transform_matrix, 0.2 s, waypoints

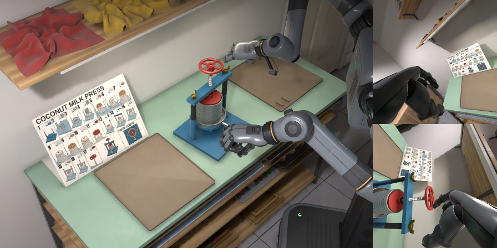R 540 -132 1165, 26 -61 -75, 96 22 15, 46, tips 17 4 123, 27 89 125, 6 43 75, -13 40 66. L 490 399 1232, 34 0 -94, -94 0 -34, 24, tips 17 -18 124, 26 -74 125, 6 -44 75, -13 -40 66. Base. Camera 430 1316 2236, 15 -70 -70, -98 -21 0
right matrix: -0.074 0.962 0.262 0.540 0.759 0.225 -0.610 -0.132 -0.646 0.153 -0.748 1.165; gripper: 0.046; thumb: 0.017 0.004 0.123; index: 0.027 0.089 0.125; middle: 0.006 0.043 0.075; ring: -0.013 0.040 0.066
left matrix: -0.004 -0.941 0.339 0.490 -1.000 0.004 -0.002 0.399 0.001 -0.339 -0.941 1.232; gripper: 0.024; thumb: 0.017 -0.018 0.124; index: 0.026 -0.074 0.125; middle: 0.006 -0.044 0.075; ring: -0.013 -0.040 0.066
base: 0.000 0.000 0.000

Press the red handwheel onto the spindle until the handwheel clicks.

right matrix: -0.075 0.963 0.260 0.540 0.759 0.224 -0.611 -0.132 -0.646 0.152 -0.748 1.165; index: 0.028 0.089 0.125; middle: 0.006 0.044 0.074
left matrix: -0.004 -0.941 0.339 0.489 -1.000 0.004 -0.002 0.399 0.001 -0.339 -0.941 1.232; index: 0.025 -0.073 0.125
